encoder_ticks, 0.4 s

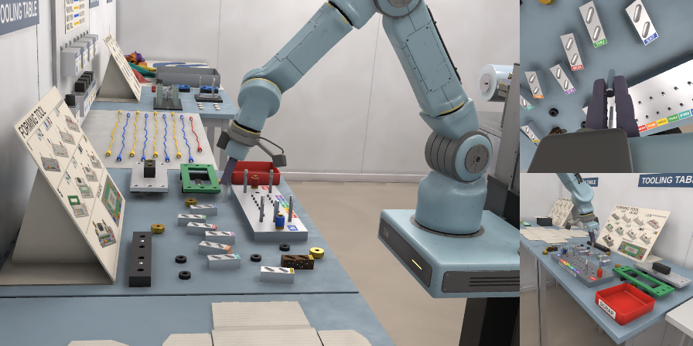R joints -15 29 -14 111 -4 27 10, 585 19 109, 31 -8 -95, -27 -96 -1, 8. Torso joints 510. Base. Camera 748 1255 480, -18 -94 -27, -98 17 7
1880,2377,1889,3309,2001,2357,2164,8,510,0,0,2048

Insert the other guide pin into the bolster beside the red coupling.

1980,2321,1874,3430,2031,2283,2145,0,510,0,0,2048
